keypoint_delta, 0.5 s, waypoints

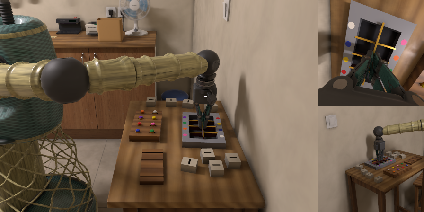R 162 526 924, 0 100 0, -100 0 8, 3. Camera 571, 0 45 89, 100 0 0

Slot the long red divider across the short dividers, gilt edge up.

R500513500495500500504500499
